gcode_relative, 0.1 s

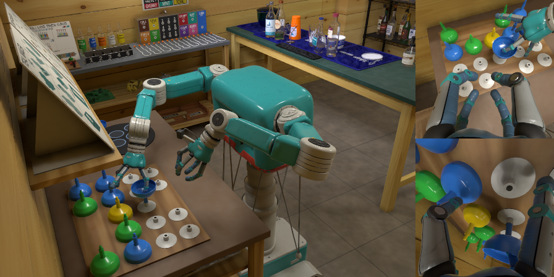R 599 73 71, 39 31 -87, -58 82 4, 104, tips 0 -57 123, 96 0 108, 0 61 121, -96 0 108. L 455 235 186, 61 -21 -77, 28 -85 45, 36, tips 0 24 123, 25 0 123, 0 -25 123, -24 0 123. Base. Camera 803 1174 871, -37 -79 -49, -89 45 -5

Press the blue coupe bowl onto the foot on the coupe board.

T1 G91 G1 X0.0 Y0.0 Z0.0 A0.0 B0.0 C0.0 S89.5
T2 G91 G1 X0.0 Y0.0 Z0.0 A0.0 B0.0 C0.0 S35.8
